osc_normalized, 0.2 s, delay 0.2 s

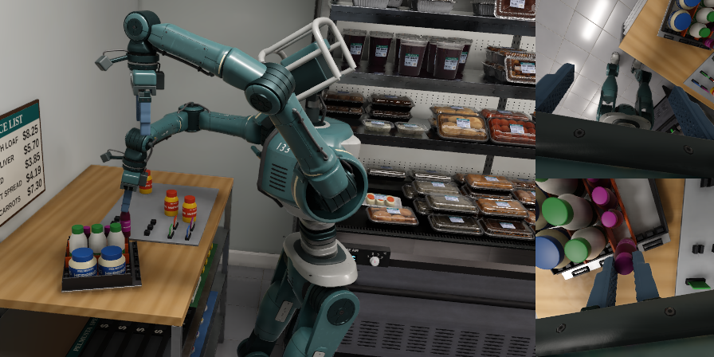R 508 -208 175, 19 -3 -98, -17 -99 0, 19. L 481 124 520, 0 0 -100, 0 -100 0, 110. Base. Camera 573 1338 850, -29 -89 -35, -96 28 7

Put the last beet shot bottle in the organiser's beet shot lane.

[0.000, 0.000, 0.000, 0.000, 0.000, 0.000, 0.75, 0.000, 0.000, 0.000, 0.000, 0.000, 0.000, -1.00, 0.000, 0.000, 0.000]
